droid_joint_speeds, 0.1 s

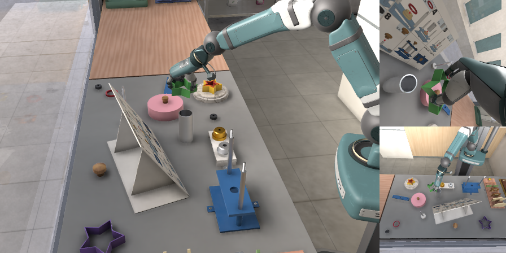R joints 18 29 91 17 -33, 681 -206 205, 6 -37 -93, 99 14 1, 37, tips 15 11 124, 15 81 125, 6 44 67. Torso joints 590. Base. Camera 387 964 873, 18 -80 -57, -98 -22 -1

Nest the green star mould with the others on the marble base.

[0.34, 0.31, -0.30, 0.04, -0.01, 0.77, 0.000, 0.000, 0.000, 0.000, 0.000, 0.000, 0.000, 0.000, 0.000, 0.000, 0.000, 0.000, 0.00]
